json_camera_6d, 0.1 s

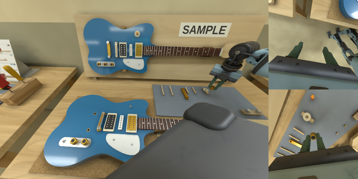R 468 -17 529, 1 71 71, 73 48 -49, 20. L -464 257 126, 0 71 70, 100 6 -5, 70. Base. Head -32 45. Camera 1303, 0 -71 -71
{"right": {"position": [0.468, -0.017, 0.529], "rotation": [0.687, -0.517, 0.512, 0.727, 0.482, -0.489], "gripper": 0.020}, "left": {"position": [-0.464, 0.257, 0.126], "rotation": [0.076, -0.701, 0.709, 0.997, 0.055, -0.052], "gripper": 0.070}, "base": [0.000, 0.000, 0.000], "head": [-0.557, 0.785]}

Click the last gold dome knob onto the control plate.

{"right": {"position": [0.418, -0.013, 0.513], "rotation": [0.705, -0.501, 0.501, 0.709, 0.493, -0.504], "gripper": 0.011}, "left": {"position": [-0.464, 0.257, 0.127], "rotation": [0.076, -0.701, 0.709, 0.997, 0.055, -0.053], "gripper": 0.069}, "base": [0.000, 0.000, 0.000], "head": [-0.555, 0.785]}
